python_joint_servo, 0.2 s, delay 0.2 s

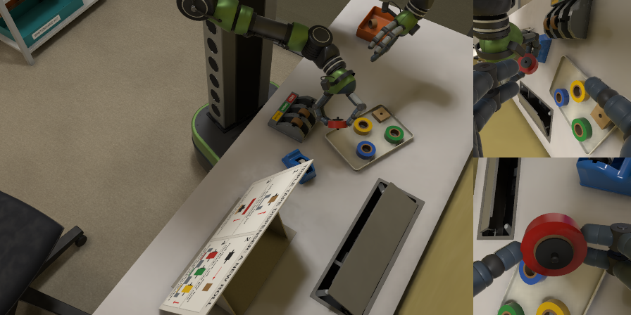R joints -42 -15 92 97 45 58, 466 -109 110, 59 -43 -68, -80 -40 -44, 46, tips 0 -31 131, 12 31 132, -12 32 132. L joints 12 -12 108 22 -105 -91, 371 116 176, 2 -89 -46, -16 45 -88, 61, tips 0 40 145, 12 -38 146, -12 -39 147. Torso joints 726. Base. Camera 888 -790 1127, -42 33 -85, 61 79 0
right.servo_j([-0.737, -0.258, 1.602, 1.689, 0.785, 1.009])
right.gripper.move(0.046)
right.move_thumb(0.000, -0.031, 0.131)
right.move_index(0.012, 0.031, 0.132)
right.move_middle(-0.012, 0.032, 0.132)
left.servo_j([0.206, -0.211, 1.885, 0.389, -1.830, -1.591])
left.gripper.move(0.061)
left.move_thumb(0.000, 0.040, 0.145)
left.move_index(0.012, -0.038, 0.146)
left.move_middle(-0.012, -0.039, 0.147)
torso.move(0.726)
base.move(0.000, 0.000, 0.000)

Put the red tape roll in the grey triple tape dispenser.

right.servo_j([-0.928, -0.446, 1.612, 1.006, 0.586, 1.247])
right.gripper.move(0.031)
right.move_thumb(0.000, -0.022, 0.128)
right.move_index(0.012, 0.024, 0.130)
right.move_middle(-0.012, 0.024, 0.130)
left.servo_j([0.089, -0.195, 1.742, 0.615, -1.728, -1.456])
left.move_index(0.012, -0.039, 0.146)
left.move_middle(-0.012, -0.039, 0.146)
